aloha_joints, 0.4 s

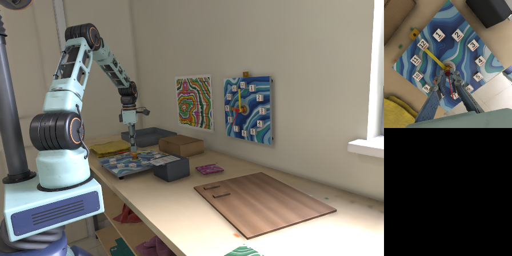R joints -53 34 -7 93 5 52 72, 389 389 94, 0 0 -100, -47 -88 0, 14. Torso joints 307. Base. Camera -68 -820 404, 54 82 -18, 83 -56 -7
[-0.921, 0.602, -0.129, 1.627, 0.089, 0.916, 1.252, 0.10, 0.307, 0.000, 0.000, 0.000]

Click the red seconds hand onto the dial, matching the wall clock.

[-0.921, 0.599, -0.129, 1.625, 0.088, 0.924, 1.252, 0.00, 0.307, 0.000, 0.000, 0.000]
